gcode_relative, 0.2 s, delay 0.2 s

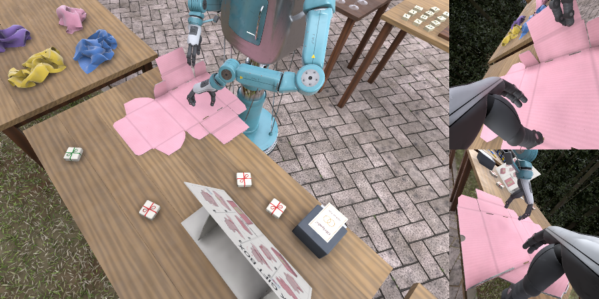R 305 -126 889, 9 8 -99, 80 59 12, 83, tips 15 -3 124, 21 96 125, 4 96 125. L 431 89 849, 0 0 -100, -70 72 0, 62, tips 15 -8 125, 21 -85 126, 4 -85 126. Base. Camera 900 717 1669, -39 -39 -83, -75 65 4

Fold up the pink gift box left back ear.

T1 G91 G1 X6.0 Y14.8 Z-1.9 A-0.4 B0.3 C-2.7 S83.5
T2 G91 G1 X2.4 Y5.8 Z3.9 A0.0 B0.0 C0.0 S62.5
